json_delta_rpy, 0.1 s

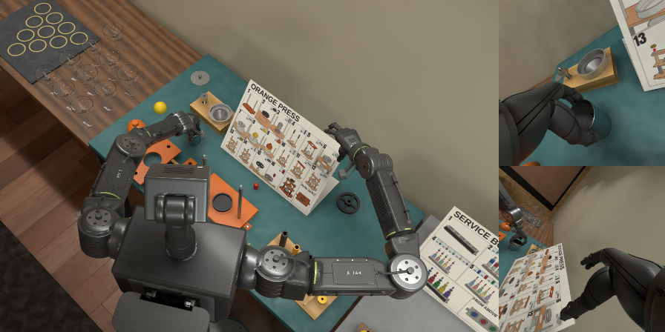R 544 -324 376, 35 24 -91, 74 52 42, 81, tips 13 -7 104, 20 86 105, 5 86 105, -9 33 55, -18 32 50. L 702 164 52, -1 0 -100, -100 0 1, 49, tips 13 -7 105, 20 -68 105, 5 -69 105, -8 -35 48, -18 -35 43. Base. Camera -341 -201 1622, 52 7 -85, 21 -98 5

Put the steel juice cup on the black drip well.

{"left": {"position": {"x": 0.2, "y": -0.3, "z": 1.9}, "grip": 0.42, "ring": {"ring_x": -0.9, "ring_y": -0.9, "ring_z": -0.9}}}
